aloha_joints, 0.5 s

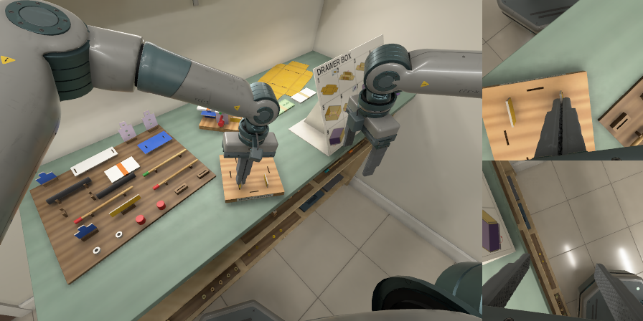R joints 110 72 -112 129 -93 94 -29, 444 -435 125, -2 -21 -98, -100 9 0, 100. L joints 103 -7 -113 94 -78 74 -89, 495 -112 56, 2 16 -99, 8 98 16, 2. Torso joints 654. Base. Camera 130 -22 576, 63 -16 -76, -24 -97 0
[1.792, -0.115, -1.976, 1.643, -1.367, 1.289, -1.554, 0.01, 1.927, 1.250, -1.962, 2.245, -1.624, 1.644, -0.511, 0.78, 0.654, 0.000, 0.000, 0.000]

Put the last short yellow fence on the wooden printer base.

[1.782, -0.115, -1.984, 1.643, -1.377, 1.283, -1.552, 0.00, 1.927, 1.250, -1.962, 2.244, -1.624, 1.644, -0.511, 0.78, 0.654, 0.000, 0.000, 0.000]
